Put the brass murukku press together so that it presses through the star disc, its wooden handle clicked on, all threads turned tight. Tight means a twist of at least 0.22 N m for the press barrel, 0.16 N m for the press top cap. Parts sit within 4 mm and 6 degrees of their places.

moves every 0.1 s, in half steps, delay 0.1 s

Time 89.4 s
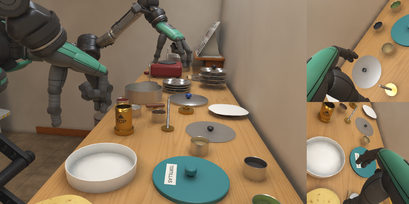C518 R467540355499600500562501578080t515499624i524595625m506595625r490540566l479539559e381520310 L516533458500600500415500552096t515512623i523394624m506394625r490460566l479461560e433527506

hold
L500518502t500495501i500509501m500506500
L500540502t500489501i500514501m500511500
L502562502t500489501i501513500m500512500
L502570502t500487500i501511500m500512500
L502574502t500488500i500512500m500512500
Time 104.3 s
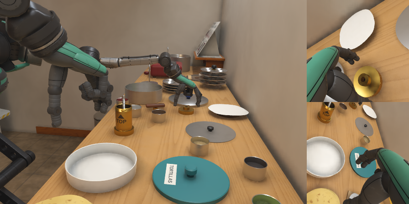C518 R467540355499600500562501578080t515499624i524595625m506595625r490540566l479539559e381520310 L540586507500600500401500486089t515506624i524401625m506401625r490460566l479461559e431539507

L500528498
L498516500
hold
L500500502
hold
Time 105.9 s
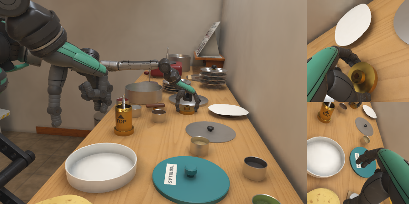C518 R467540355499600500562501578080t515499624i524595625m506595625r490540566l479539559e381520310 L540593507501600500401501486064t515491625i524412626m506412625r490460563l479461557e431541506

L497458496l501500498
L488436490r500500497l500500498
L476426480t501480498l500500498
L459428465r500499497l500500498e479508551
L441436450
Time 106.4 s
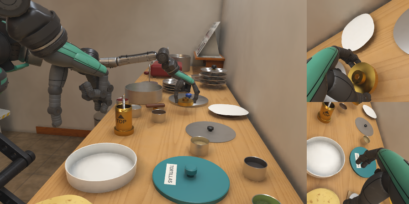C518 R467540355499600500562501578080t515499624i524595625m506595625r490540566l479539559e381520310 L536580504501600500401501486064t515492625i524413626m506413625r490460560l479460553e429541511

L429446440500500502500r500499498l500499498
L424450435
L423454431500500502500
L421456432r500499499l500499499
L423454431
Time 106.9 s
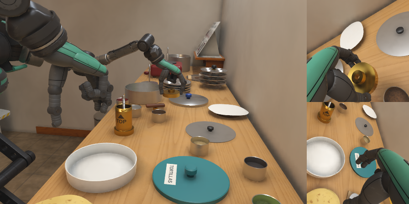C518 R467540355499600500562501578080t515499624i524595625m506595625r490540566l479539559e381521310 L518566488501600500401501486064t515492625i524413626m506413625r490459557l478459551e422545522

L424454433
L423454431r499498499l500499500e504492499
L421454432500500502500
L421454432
L423456431
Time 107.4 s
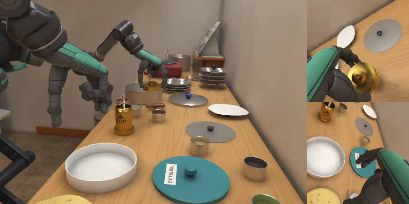C518 R467540355499600500562501578080t515499624i524595625m506595625r490540566l479539559e381521310 L498555471501600501401501485064t515492625i524413626m506413625r490457556l478458551e422545524

L426456433
L428458435500502502500e521468482
L433470440e517454493
L443486450e512456498
L463508467e505472503
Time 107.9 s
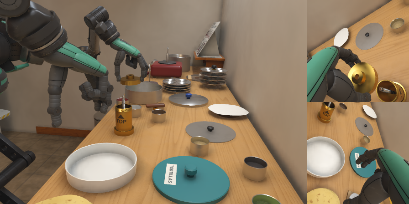C518 R467540355499600500562501578080t515499624i524595625m506595625r490540566l479539559e381521310 L479546454501600501401501486064t515492625i524413626m506413625r489457556l478458551e426540520

L480524483e498484511
L495520495e496492511
hold
L500500500
hold
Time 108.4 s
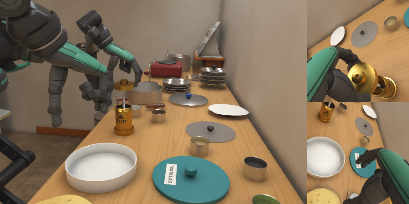C518 R467540355499600500562501578080t515499624i524595625m506595625r490540566l479539559e381521310 L475550451500600500401500487064t515492625i524413626m506413625r489457556l478458551e426536522

L498500500
L498512502498500502500e496496509
L498526502e493492516
L498532502498498502500e491498516
L498532502496500503500
L498532502498500502500
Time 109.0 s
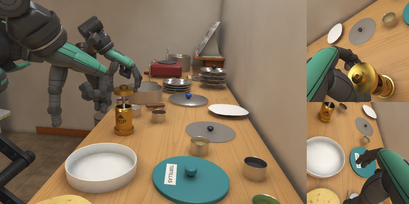C518 R467540355499600500562501578080t515499624i524595625m506595625r490540566l479539559e381521310 L475556451498600499401498486064t515492625i524413626m506413625r489457556l478458551e424535524

L498532500
L500528498
L500524500
L498522500
L498520500
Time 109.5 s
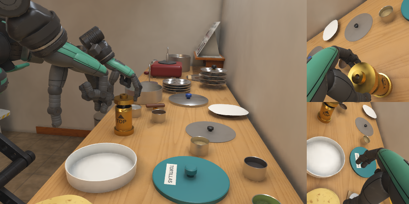C518 R467540355499600500562501578080t515499624i524595625m506595625r490540566l479539559e381521310 L475564451497600499401497486064t515492625i524413626m506413625r489457556l478458551e423539525

L500518500
L500516500
L500514500
L500512500
hold
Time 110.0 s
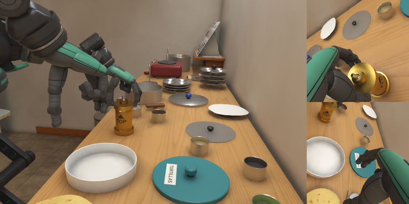C518 R467540355499600500562501578080t515499624i524595625m506595625r490540566l479539559e381520310 L475568451497600499401497486064t515492625i524413626m506413625r489457556l478458551e422541526

hold
hold
L500502500500506500500t501478497i499510499
L500502500500542502500t501477497i499511499m500510499
L500504500500580502500
L500504500498600500500
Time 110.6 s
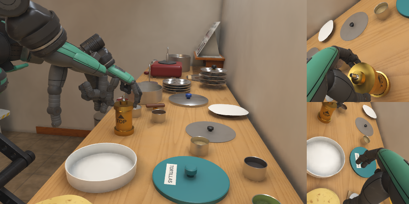C518 R467540355499600500562501578080t515499624i524595625m506595625r490540566l479539559e381520310 L475569451497600499400497498063t514492624i523414625m506413625r489457556l478458551e420541528

L498504500498604500500
L498504500498604502500
L498504498498604502500
L498504498498604500500
L498504498498606500500
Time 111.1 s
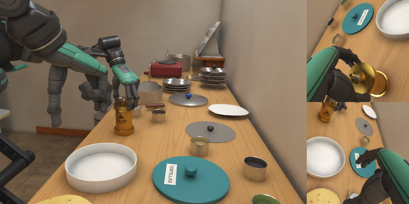C518 R467540355499600500562501578080t515499624i524595625m506595625r490540566l479539559e381521310 L474569451497600502430496571063t514492624i524413625m506413625r489457556l478458551e414540536

L498502498498606502500
L498502498498606502500t503477498
L496504499498604502500
L496502499500604500500
L496502499500606500500
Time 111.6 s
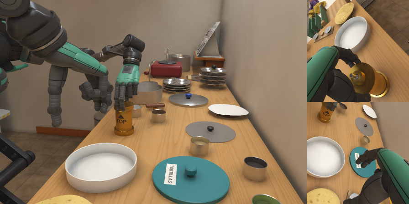C518 R467540355499600499562501578080t515499624i524595625m506595625r490540566l479539559e381521310 L475569452500600503523497597063t514492624i523414625m506413625r489457556l478458551e423542524

L496504499500606502500
L496504499500604502500
L496502499500598502500
L498502500500564502500
hold
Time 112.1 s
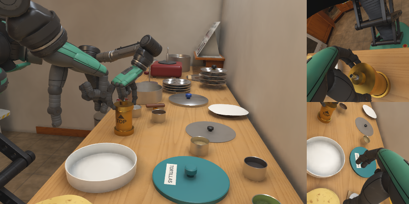C518 R467540355499600499562501578080t515499624i524595625m506595625r490540566l479539559e381520310 L475570451503600502591497540063t516493624i523415625m506415625r489457556l478458551e433535504

hold
Lt501475497i499509500m501508499
Lt500481498i499507500m501506499
L498502502498498502500t500494500i500503500m500502500
L498500502499496504500t500501500i500500499m499500500e501492504
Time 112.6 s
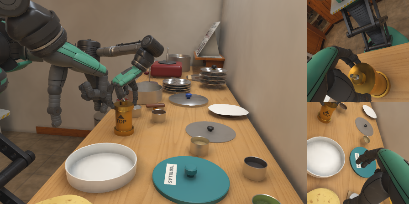C518 R467540355499600500562501578080t515499624i524595625m506595625r490540566l479539559e381521310 L475570452503600502595497531064t515493624i523414625m506414625r489457556l478458551e434531503

L498500502499496504500t501501500i500499500m500499500e501488504
L500500502497488505500t501501500i500498500m500498500e498488511
L502500502498454502500t501502500i500497500m500498500e488486541
L500500502500418500500t501505500i500494500m500494500r500501501l500501501
L498500502500398500500t500507500i500492500m500492500r500501502l501503503
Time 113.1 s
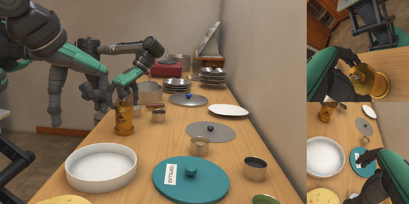C518 R467540355499600500562501578080t515499624i524595625m506595625r490540566l479539559e381521310 L475570452500600501589500545069t515496624i524412625m506412625r489457556l478458551e433528507

L498500500498394500500r500502506l500501503
L500498500500394500500m501497500r500501504l501501505
L500500498500394498500r500501507l501501504
L500498498500394498500l501500502e444488576
L500498500500394498500r500501503l500500502
